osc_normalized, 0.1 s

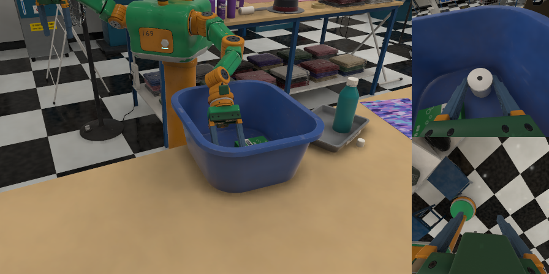R 346 -252 239, 0 0 -100, 0 -100 0, 80. L 599 417 49, 68 38 -63, 48 -88 -1, 54. Camera 1315 581 553, -81 -26 -52, -31 95 1

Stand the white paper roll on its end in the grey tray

[0.000, 0.000, 0.000, 0.000, 0.000, 0.000, -1.00, 0.000, 0.000, 0.000, 0.000, 0.000, 0.000, -0.10]
